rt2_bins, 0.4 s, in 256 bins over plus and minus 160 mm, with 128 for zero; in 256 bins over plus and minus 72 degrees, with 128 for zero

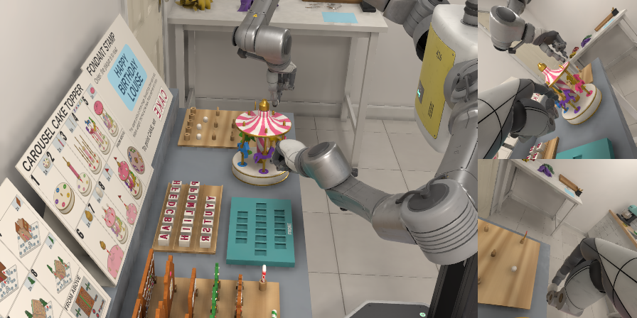R 483 -186 1066, 0 0 -100, -35 -94 0, 3, tips 16 37 134, 17 64 135, 7 48 69, -11 45 62. L 472 117 1009, 30 -34 -89, -28 86 -42, 0, tips 27 -85 102, 31 -119 131, 5 -44 70, -10 -41 63. Base. Camera 559 1314 1768, 1 -86 -51, -100 -3 3

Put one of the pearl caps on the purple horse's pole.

0 122 188 164 129 128 198 255 128 128 128 128 128 128 128 128 128 128 128 128 128 128 128 128 128 128 255 128 128 128 128 128 128 128 128 128 128 128 128 128 128 128
